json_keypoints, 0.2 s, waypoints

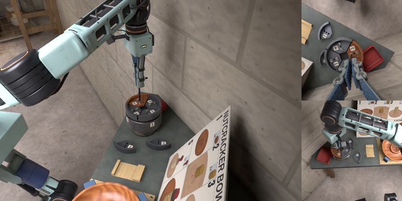R 511 270 196, 0 1 -100, -58 82 0, 4. Base. Camera 670 -415 674, -14 77 -62, 99 16 -1
{"arm": {"points": [510.3, 269.5, 315.8, 517.4, 260.5, 195.8, 503.7, 279.8, 195.9]}, "base": [0.0, 0.0, 0.000]}

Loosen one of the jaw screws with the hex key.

{"arm": {"points": [509.6, 269.9, 320.1, 512.8, 260.9, 200.1, 507.3, 280.1, 200.1]}, "base": [0.0, 0.2, 0.000]}
